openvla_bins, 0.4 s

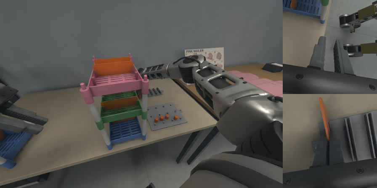R -29 -26 747, -12 43 89, 97 -15 21, 2. L -260 78 236, 55 55 62, 27 59 -76, 16. Base. Head -30 37. Camera 471, 0 -80 -61

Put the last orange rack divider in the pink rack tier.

129 122 123 128 128 128 0 128 128 128 128 128 128 36 128 128 128 128 128
